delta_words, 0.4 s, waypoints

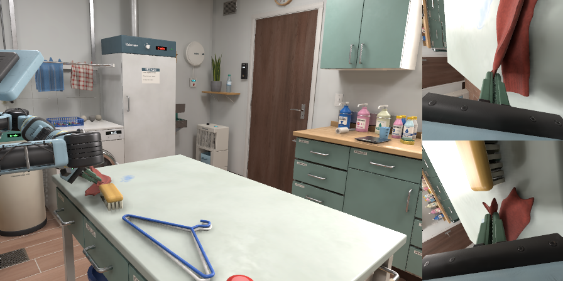R -427 393 1116, 66 65 38, -56 76 -32, 3. L -538 391 1316, 66 64 39, -56 77 -31, 3. Base. Camera 1300, 1 20 98, 100 -3 0

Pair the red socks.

R left 10 down 19 near 6 tipaway 0 close 1 L left 11 down 19 near 6 tipaway 0 close 1 B500500500
